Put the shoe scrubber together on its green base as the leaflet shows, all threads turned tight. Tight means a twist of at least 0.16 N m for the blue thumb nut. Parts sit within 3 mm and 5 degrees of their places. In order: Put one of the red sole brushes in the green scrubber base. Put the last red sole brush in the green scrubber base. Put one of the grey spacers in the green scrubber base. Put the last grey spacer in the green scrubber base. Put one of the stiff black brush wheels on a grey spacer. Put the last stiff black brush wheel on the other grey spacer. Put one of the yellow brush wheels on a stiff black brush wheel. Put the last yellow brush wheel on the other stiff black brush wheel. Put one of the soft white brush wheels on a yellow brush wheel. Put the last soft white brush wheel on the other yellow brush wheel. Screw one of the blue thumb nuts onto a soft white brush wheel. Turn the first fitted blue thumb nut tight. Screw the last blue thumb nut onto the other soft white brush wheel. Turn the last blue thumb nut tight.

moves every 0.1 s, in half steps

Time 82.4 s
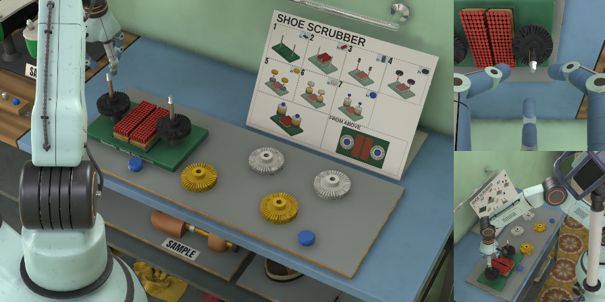C543 R420764620504600503453499588049t500468647i528516646m472517647e425661540

R537424463
R552450447498500502500
R565480434
R572506430
R574526427498500500500
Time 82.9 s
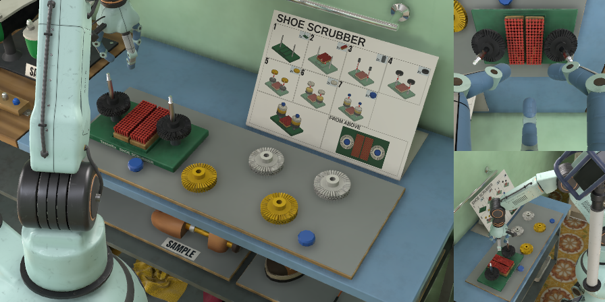C543 R435753605503600503453499588049t500468647i528516646m472517647e432649525

R572538430
R570546432498500500500
R567552434496500502500
R565558436
R565562438
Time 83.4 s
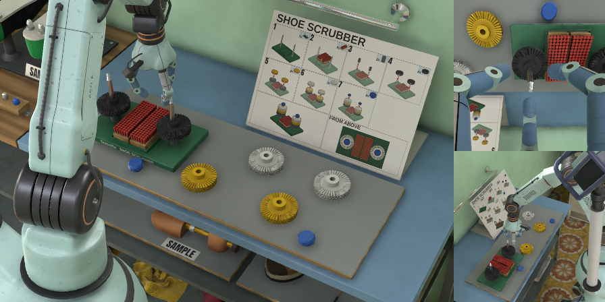C543 R455766586501600501452499588049t500468647i528516646m472516647e439647519

R561566441
R557570443498500500500
R552578449
R546586456
R533586467
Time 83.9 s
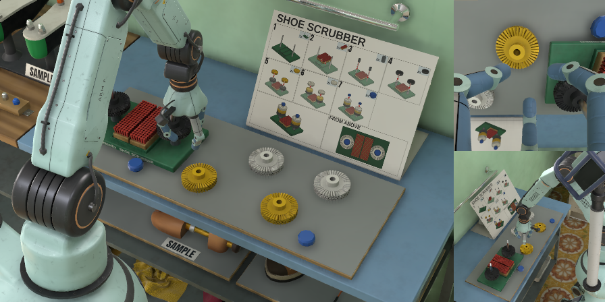C543 R470787571500600500452500588049t500468647i528516646m472516647e449653524

R522580478
R511562489
R506538495
R502518498
hold
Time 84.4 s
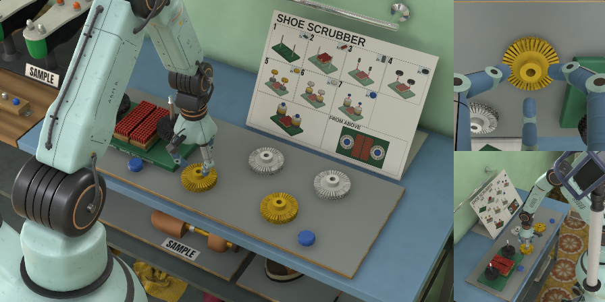C543 R473801568500600500452500588049t500468647i528516646m472516647e455661531

hold
hold
R498512502t500505500i497498501m505497500
R498524502
R498528502t500505500i496498500m505497500
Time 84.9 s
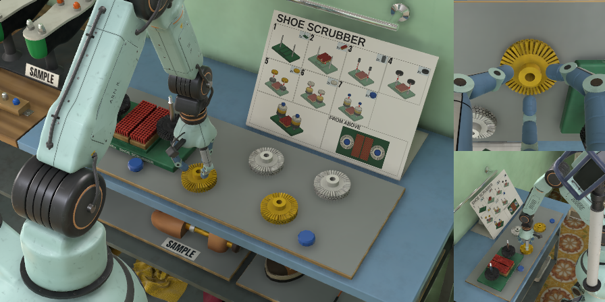C543 R473805568500600500452500588041t500472647i526515647m476514647e456663532

R500526502t500505500i495497500m505497500
R500520502t500505500i495497500m505497500
R500512500t500505500i495497500m505497500
R500504500t500505500i495497500m505497500
Rt500505500i495497500m505497500
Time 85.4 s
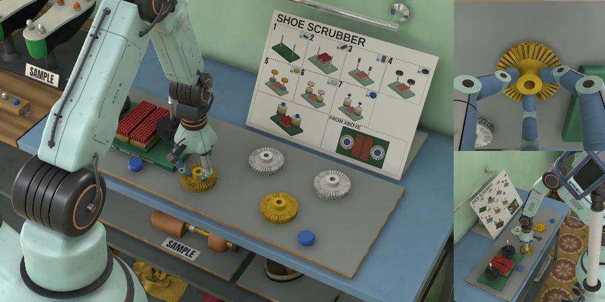C543 R473808569500600500452500588027t500478647i519511647m482511647e457666535

Rt500501500i495497500m505497500
Rt500503499i496498498m504497498
Rt500508496i490495495m510494494
Rt500513494i485492491m516491490
R500498500t500514494i484491491m517490490
R500488500
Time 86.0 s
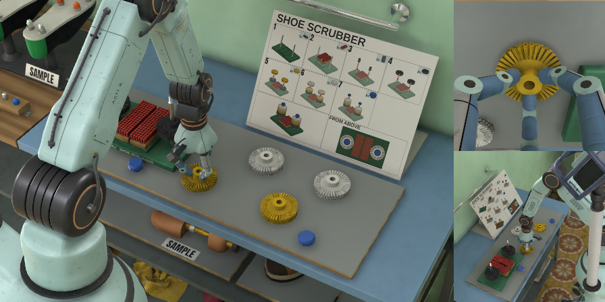C543 R473808569500600500452500588023t500480646i517509646m484510646e457666535

R500472500
R500444500
R498420500
R496404502
R495398506
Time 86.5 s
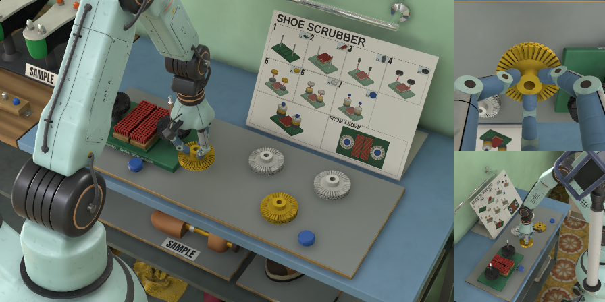C543 R472788569500600501452500588023t500480646i517509646m484510646e452655525

R493396513
R488398521
R479406538
R472418553498500502500
R464438571
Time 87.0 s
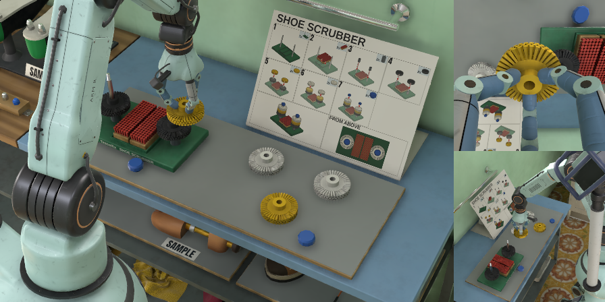C543 R467762579500600500453500588023t500480646i517509646m484510646e443645514

R457464584
R457492584
R464512569
R478522544
R490522521
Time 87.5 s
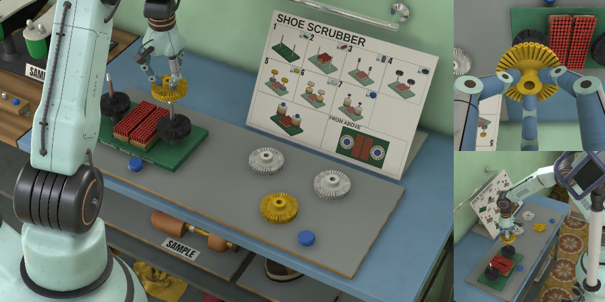C543 R458763597500600499453501588023t500480646i517509646m484510646e441651525

R497514506
hold
Ri484493492m516489491
hold
R502502500
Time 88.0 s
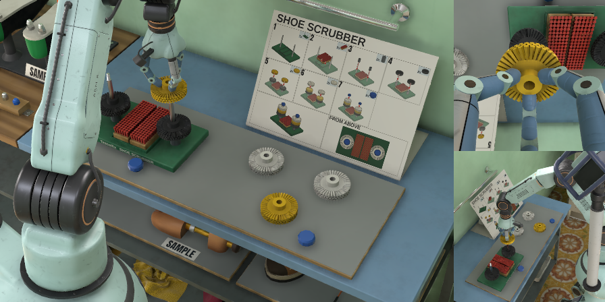C543 R458764597500600500453500588023t500480646i517510646m483509646e441652526

R500512500
R500524500
R500528500
R500528500
R500532502
